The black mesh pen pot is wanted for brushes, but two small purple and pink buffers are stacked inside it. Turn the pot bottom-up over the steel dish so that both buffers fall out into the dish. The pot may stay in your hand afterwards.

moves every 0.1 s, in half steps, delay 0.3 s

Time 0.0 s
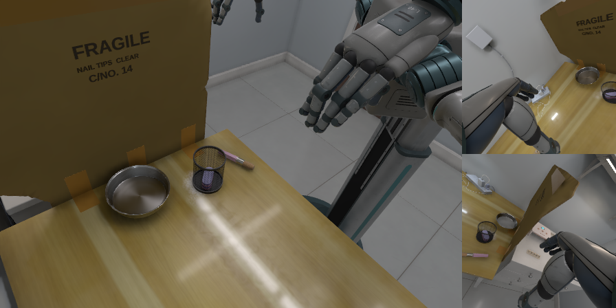C546 R515577445500600500409500459093t515490622i521603619m504605623r487605619l472601598e588524527 L546558330501600500591499542093t515510622i521397619m504395623r487394619l472398598e619576318

hold
L491502501504502499500
L476506502510504497500
L458510504517506495500
L442514507524508494500
L430522507530510494500
L418530509536512496500
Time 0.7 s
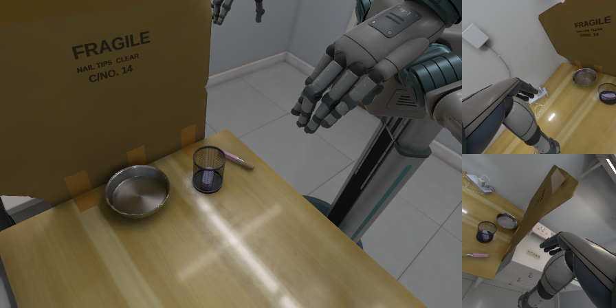C546 R515577445500600500409499459093t515490622i521603619m504605623r487605619l472601598e588524527 L542559330503600505592496540093t515510622i521397619m504395623r487394619l472398598e618575318

L410542508540512500500
L407552509545512504500
L414562510547512511500
L422572510548510515500
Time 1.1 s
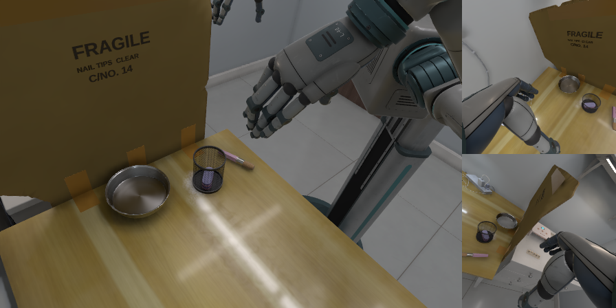C546 R515577445499600500409499459093t515490622i521603619m504605623r487605619l472601598e588524527 L526564333509596528594483529093t515510622i521397619m504395623r487394619l472398598e613570319

L436580511548504519500
L452584515549498524500
L472588518547492528500
L490592522545484529500
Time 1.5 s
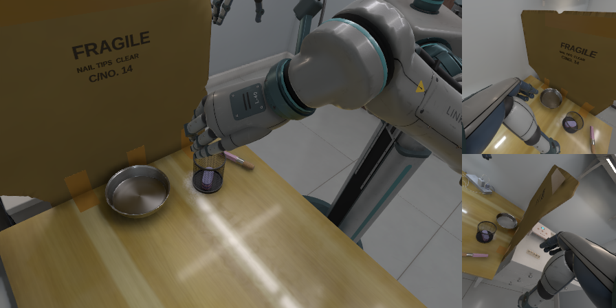C546 R515577445500600500409499459093t515490622i521603619m504605623r487605619l472601598e588524527 L508578337507581558597481515093t515510622i521397619m504395623r487394619l472398598e608570320

L508590526539474527500
L526582533532466522500
L541576540527460514500
L550568545521456506500e596526515
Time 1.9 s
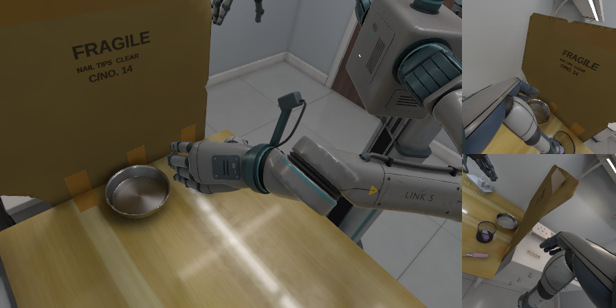C546 R515577445500600500409500459093t515490622i521603619m504605623r487605619l472601598e588524527 L503596342488557581598495518093t515510622i521397619m504395623r487394619l472398598e616578318

L548558543513460500500e580488514
L542548538506470496500e552460508
L527540531504480495500e520458503
L515534522503490499500e504470499
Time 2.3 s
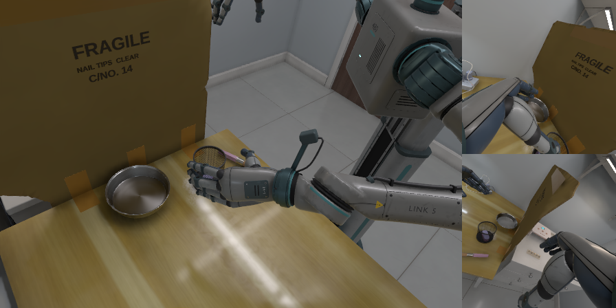C546 R515577445500600500409500459093t515490622i521603619m504605623r487605619l472601598e588524527 L510612350458541581588498547093t515510622i521397619m504395623r487394619l472398598e636588320

Re500500500 L509530512502494501500e491462497
Re500500500 L507528511501496503500e478446496
L507534515502496505500e470454496
L507538515502496507500e472480496
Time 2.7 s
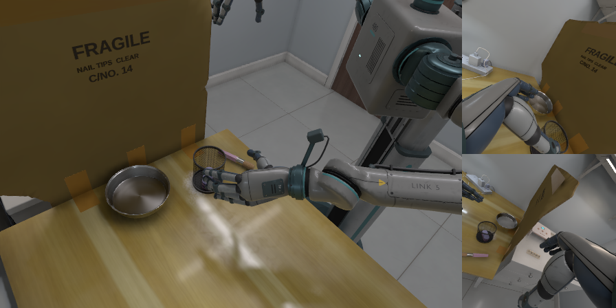C546 R515577445500600500409500459093t515490622i521603619m504605623r487605619l472601598e588524527 L516620356448540576581495558093t515510622i521397619m504395623r487394619l472398598e643580321

L507534511502496507500e482494496
L506526508502496507500e486506497
L502514505e494506498
L501506503501498503500e496500499
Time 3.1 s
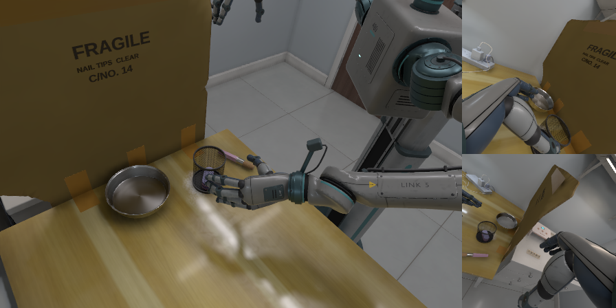C546 R515577445500600500409500459093t515490622i521603619m504605623r487605619l472601598e588524527 L517626358444537575580498560093t515510622i521397619m504395623r487394619l472398598e638572320

L501502503e498500499
hold
hold
hold
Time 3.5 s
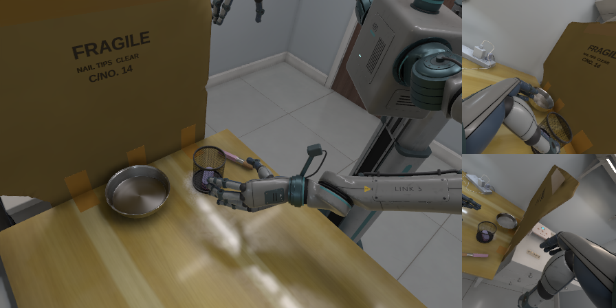C546 R515577445500600500409499459093t515490622i521603619m504605623r487605619l472601598e588524527 L517629359442534574578500562093t515510622i521397619m504395623r487394619l472398598e636572320

L494508506
L488516517
L480526525
L477534530
L472538537
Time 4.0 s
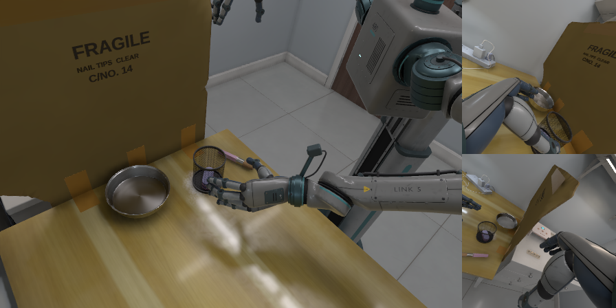C546 R515577445500600500409499459093t515490622i521603619m504605623r487605619l472601598e588524527 L517630360442534574579500562093t515510622i521397619m504395623r487394619l472398598e635573319

L468538542
L468536542
L469530538
L474524531
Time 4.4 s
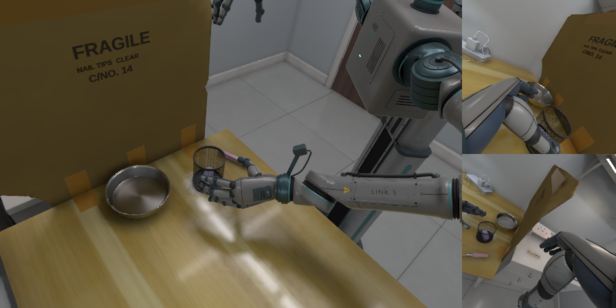C546 R515577445500600500409500459093t515490622i521603619m504605623r487605619l472601598e588524527 L512636367442534574579500562093t515510622i521397619m504395623r487394619l472398598e626577318

L480518527
L486512521
L489506513
L494504506
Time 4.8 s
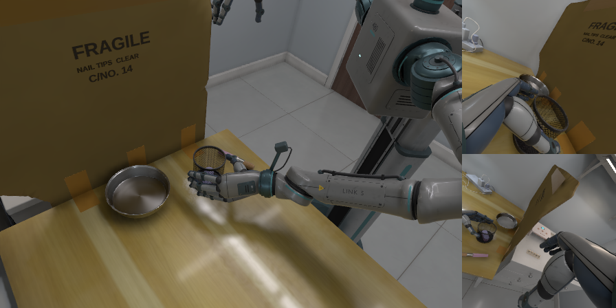C546 R515577445500600500409500459093t515490622i521603619m504605623r487605619l472601598e588524527 L505643375442534574579500562093t515510622i521397619m504395623r487394619l472398598e615583319

hold
hold
hold
Lt500495500i500504501m500505500r500505500l500503502
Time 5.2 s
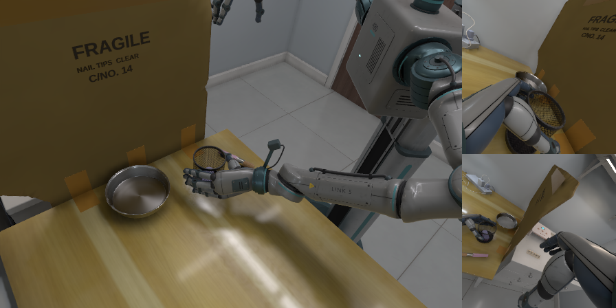C546 R515577445500600500409500459093t515490622i521603619m504605623r487605619l472601598e588524527 L503645378442534574579500562093t515510622i521397619m504395623r487394619l472398598e611585319

hold
Lt500495500i500503501m500505500r500505500l500503502
Lt500495500m500505500r500504500l500503502
Lt500495500m500505500r500505500l500504502
Lt500495500i500503501m500505500r500504500l500504502
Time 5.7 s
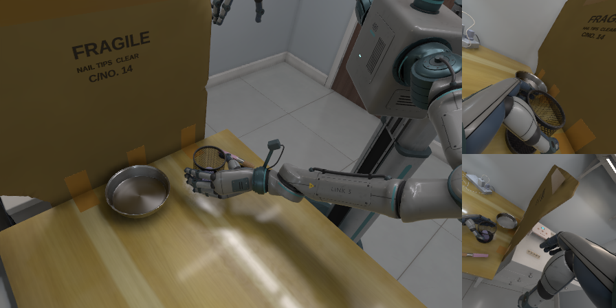C546 R515577445500600500409500459093t515490622i521603619m504605623r487605619l472601598e588524527 L503645378442534574579500562090t515505622i521400620m504399623r488399620l472401600e611585319

Lt500495500i500504501m500505500r500504500l500504502
Lt500495500i500504501m500505500r500504500l500504502
Lt500501500i500499500m500505500r500504500l500504502
Lm500505500r500504500l500504502
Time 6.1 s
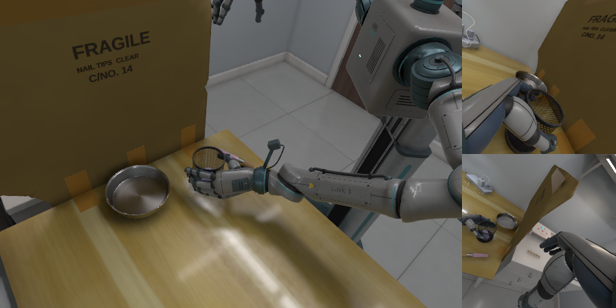C546 R515577445500600500409500459093t515490622i521603619m504605623r487605619l472601598e588524527 L503645378442534574579500562082t515500622i521402621m504405623r488405620l472406602e611585319

Lm500505500r500504500l500504501
Lt500493501i500502501m500501500r500501500l500499500
Lt500484500i500506501m500501500
Lt501476499i500510502m500504500
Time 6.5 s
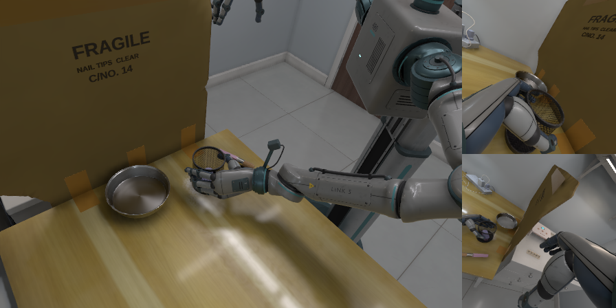C546 R515577445500600500409500459093t515490622i521603619m504605623r487605619l472601598e588524527 L503645378442534574579500562080t515501622i521402621m504410623r488410620l472411604e611585319

L501492498t501477499m500506500r500503500
L501476496t501475497i500512502m500513499r500505500l500504501
L496458488
L487444478i500511502m500512499r500505500
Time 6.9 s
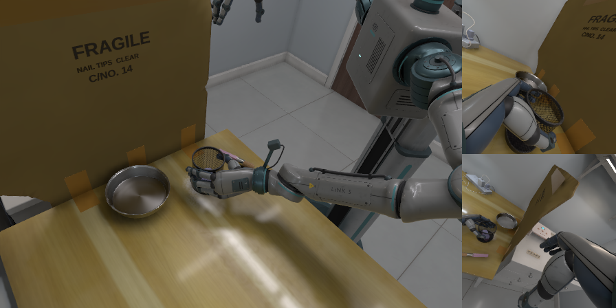C546 R515577445500600500409500459093t515490622i521603619m504605623r487605619l472601598e588524527 L503645378442534574579500562075t515497622i521405621m504409623r488409619l472410604e611585319

L468440465495500502500t501474497i500509501m500510499
L446442449489498502500
L427454438482498504500
L415466434474496508500
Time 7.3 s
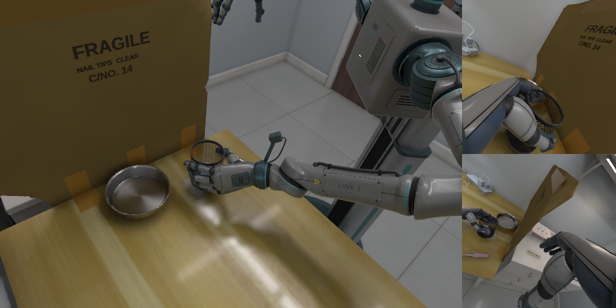C546 R515577445500600500409500459093t515490622i521603619m504605623r487605619l472601598e588524527 L501635375442534574579500562075t515498622i521406622m504411623r487411619l472414605e614583319

L412478432467494509500
L410486430465494509500
L415492434465494509500t499474497m501511499r500505500e445520517
L422496438464492511500e445522518
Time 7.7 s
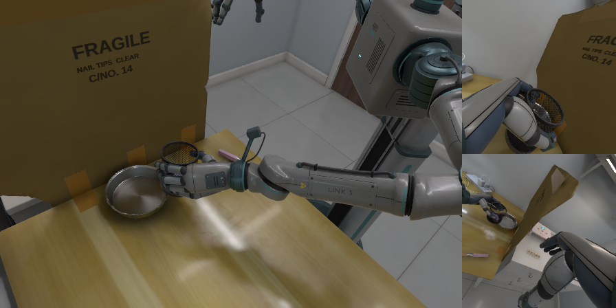C546 R515577445500600500409500459093t515490622i521603619m504605623r487605619l472601598e588524527 L484627361439543566577514562073t516497622i521408622m504411623r487411619l472414605e611582319

L432502446467492509500
L444500455472494507500
L456504463479496505500
L467502473483496505500
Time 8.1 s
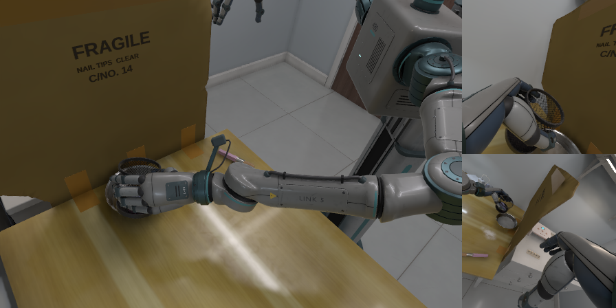C546 R515577445500600500409499459093t515490622i521603619m504605623r487605619l472601598e588524527 L466626346433554551573535559073t516497622i521408622m504411623r487411619l472414605e599586322

L481504483488496504500
L492498493t498474497i500507501r501506500
L499500497
hold
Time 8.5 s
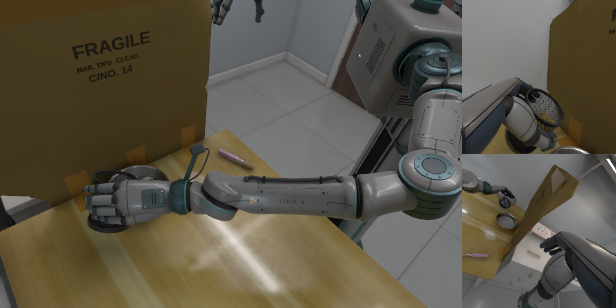C546 R515577445500600500409500459093t515490622i521603619m504605623r487605619l472601598e588524527 L457626339430558541570546554073t516497622i521408622m504411623r487411619l472414605e591589326

hold
L499500502491502501500
L499498502482502502500
L501498504475502504500
L502500507468504506500
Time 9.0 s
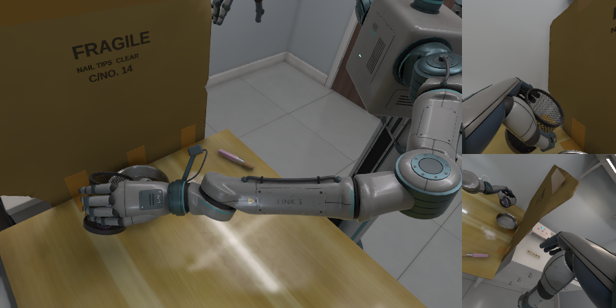C546 R515577445500600500409500459093t515490622i521603619m504605623r487605619l472601598e588524527 L457626338429558540569547554073t516497622i521408622m504411623r488411619l472414605e590590326

L503506510457506508500
L502514511450506510500
L503518516445508510500
L506518519443508510500
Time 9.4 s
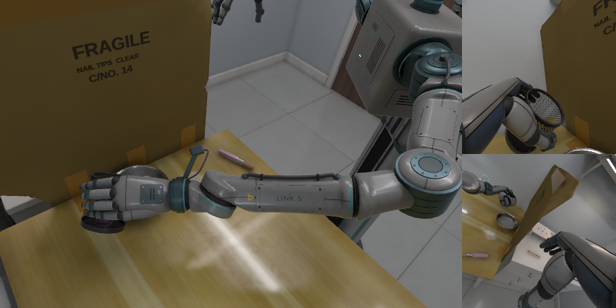C546 R515577445500600500409500459093t515490622i521603619m504605623r487605619l472601598e588524527 L457626339428563531569558543073t516497622i521408622m504411623r488411619l472414605e590589326

L505520521443508510500
L505518521445506510500
L505518523448506509500t497474497
L503512522450506508500e494510504
